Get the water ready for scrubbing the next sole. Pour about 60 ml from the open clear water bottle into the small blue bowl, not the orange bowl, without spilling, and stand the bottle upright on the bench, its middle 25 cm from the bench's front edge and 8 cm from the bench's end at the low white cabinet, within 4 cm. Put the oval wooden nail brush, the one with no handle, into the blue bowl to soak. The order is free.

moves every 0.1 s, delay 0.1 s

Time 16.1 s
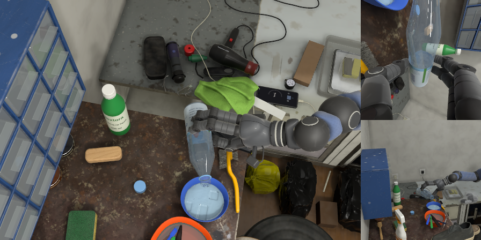C563 R512726354412542522460409513051t500462676i515537677m485536677e684736388

hold
hold
hold
hold
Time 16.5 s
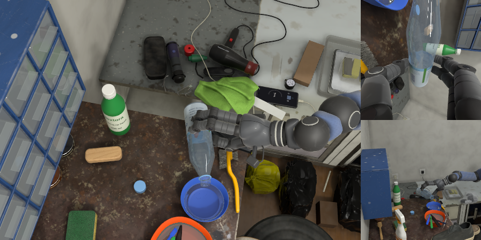C563 R512726354412542522460409513051t500462676i515537677m485536677e684736388

hold
hold
hold
hold
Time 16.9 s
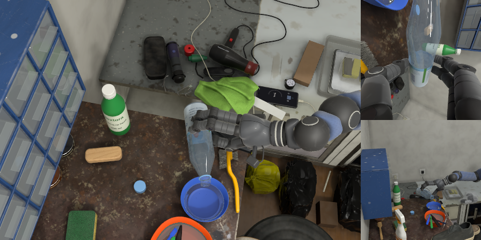C563 R512726354412542522460409513051t500462676i515537677m485536677e684736388

hold
hold
hold
hold
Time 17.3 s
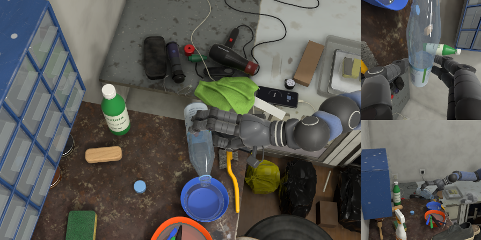C563 R512726354412542522460409513051t500462676i515537677m485536677e684736388

hold
hold
hold
hold
